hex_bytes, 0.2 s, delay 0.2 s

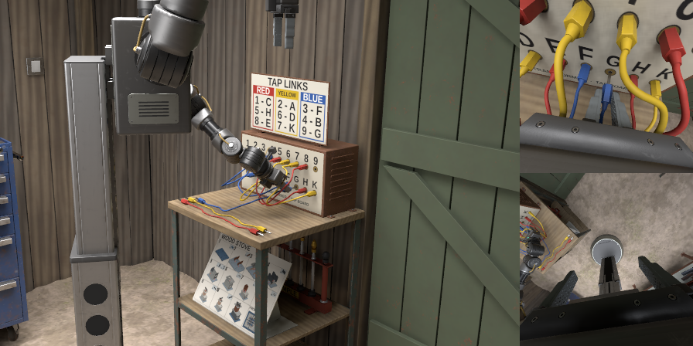R 60 66 1544, 0 100 0, 21 0 -98, 110. L 102 619 2108, 58 64 50, 66 0 -76, 17. Base. Camera 1510, 0 26 97, 100 -2 0

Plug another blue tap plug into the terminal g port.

80080080080080080000086D80088C801812804FF3800800800
